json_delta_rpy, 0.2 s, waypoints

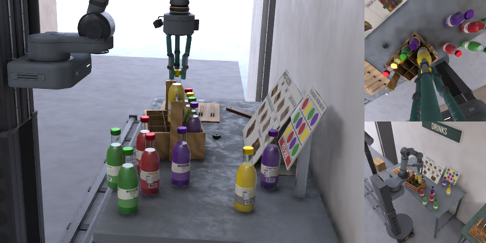R 482 41 286, 0 0 -100, 19 -98 0, 29. Base. Camera 660 -1590 660, -9 95 -31, 99 11 3

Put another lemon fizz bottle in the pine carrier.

{"arm": {"position": {"x": -2.1, "y": -0.9, "z": -11.0}, "grip": 0.00}}
